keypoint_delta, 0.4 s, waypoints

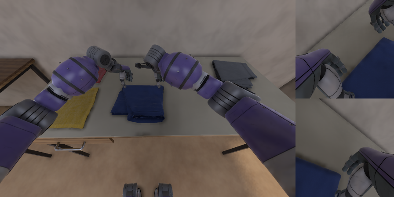R 76 403 437, 14 98 -13, 34 8 94, 48, tips 15 15 124, 21 79 125, 4 78 125, -13 79 122. L -120 401 438, 9 99 -11, -38 -7 -92, 49, tips 15 -15 125, 21 -79 125, 4 -79 125, -13 -79 122. Base. Head 0 52. Camera 1263, 0 78 62, 100 0 0

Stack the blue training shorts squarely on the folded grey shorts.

R497525540490493484509500486t500499500i500500500 L496524539499495494496500484t500500500i500500500m500499500
